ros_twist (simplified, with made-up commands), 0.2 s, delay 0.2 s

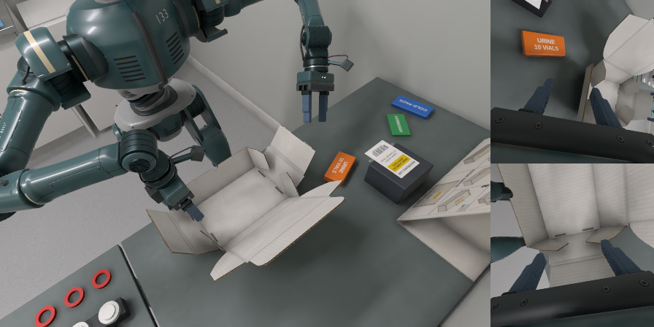R 428 -129 146, 0 16 -99, 100 0 0, 90. L 435 285 151, 48 -45 -76, -1 -87 50, 60. Base. Camera 832 -184 701, -56 31 -77, 60 79 -11

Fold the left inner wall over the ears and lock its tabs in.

right_twist: {linear: {x: 0.008, y: -0.007, z: -0.030}, angular: {x: 0.02, y: 0.03, z: 0.02}}
right_gripper: {position: 0.100}
left_twist: {linear: {x: 0.018, y: -0.001, z: -0.051}, angular: {x: -0.12, y: -0.01, z: 0.00}}
left_gripper: {position: 0.065}
cmd_vel: {linear: {x: 0.000, y: 0.000}, angular: {z: 0.00}}
